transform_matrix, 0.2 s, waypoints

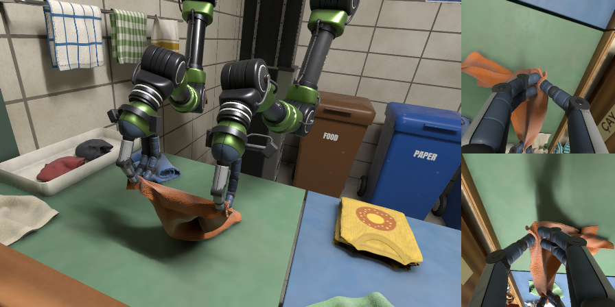R 630 -66 983, 15 2 -99, -99 3 -15, 4, tips 0 -12 146, 12 8 147, -12 10 147. L 629 124 980, 16 2 -99, 98 11 16, 0, tips 0 11 145, 12 -5 147, -12 -8 146. Base. Camera 1011 264 1273, -86 -29 -43, -36 93 8
right matrix: -0.030 -0.988 0.154 0.630 -0.999 0.033 0.018 -0.066 -0.022 -0.154 -0.988 0.983; gripper: 0.004; thumb: 0.000 -0.012 0.146; index: 0.012 0.008 0.147; middle: -0.012 0.010 0.147
left matrix: -0.109 0.982 0.157 0.629 0.994 0.108 0.016 0.124 -0.001 0.157 -0.988 0.980; gripper: 0.000; thumb: 0.000 0.011 0.145; index: 0.012 -0.005 0.147; middle: -0.012 -0.008 0.146
base: 0.000 0.000 0.000

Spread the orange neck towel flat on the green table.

right matrix: -0.071 -0.965 0.251 0.629 -0.997 0.070 -0.014 -0.081 -0.004 -0.251 -0.968 1.070; gripper: 0.000; thumb: 0.000 0.001 0.140; index: 0.012 -0.001 0.143; middle: -0.012 -0.001 0.143
left matrix: -0.095 0.980 0.173 0.628 0.995 0.094 0.016 0.114 -0.001 0.173 -0.985 1.069; thumb: 0.000 0.000 0.141; index: 0.012 0.004 0.143; middle: -0.012 0.000 0.143
